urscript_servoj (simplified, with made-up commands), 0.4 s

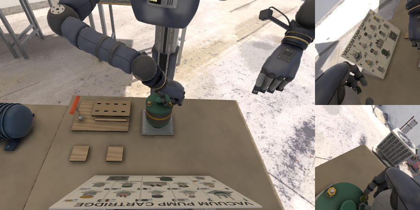R joints 72 10 -93 84 104 -57 -55, 408 118 997, -1 2 -100, -50 87 3, 9, tips 15 30 124, 16 63 126, 7 44 74, -10 40 66, -22 39 60. L joints 39 102 -44 126 93 -43 3, 418 369 1150, 1 0 -100, -91 42 -1, 15, tips 17 -26 106, 17 -68 108, 7 -44 74, -10 -40 66, -21 -39 59. Torso joints 838. Base. Camera 865 143 1490, -65 -11 -75, -23 97 6
right: servoj([1.2606, 0.1686, -1.6257, 1.4650, 1.8176, -0.9913, -0.9631])
right: rq_move(232)
right: set_thumb([0.015, 0.030, 0.124])
right: set_index([0.016, 0.063, 0.126])
right: set_middle([0.007, 0.044, 0.074])
right: set_ring([-0.010, 0.040, 0.066])
right: set_little([-0.022, 0.039, 0.060])
left: servoj([0.6767, 1.7830, -0.7649, 2.1905, 1.6306, -0.7585, 0.0520])
left: rq_move(216)
left: set_thumb([0.017, -0.026, 0.106])
left: set_index([0.017, -0.068, 0.108])
left: set_middle([0.007, -0.044, 0.074])
left: set_ring([-0.010, -0.040, 0.066])
left: set_little([-0.021, -0.039, 0.059])
set_torso([0.838])
set_base([0.000, 0.000, 0.0000])

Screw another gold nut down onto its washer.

right: servoj([1.2415, -0.0552, -1.5622, 1.1102, 1.9426, -1.4797, -1.6501])
right: rq_move(231)
left: servoj([0.6764, 1.7818, -0.7629, 2.1937, 1.6258, -0.7604, 0.0581])
left: rq_move(215)
left: set_thumb([0.017, -0.026, 0.107])
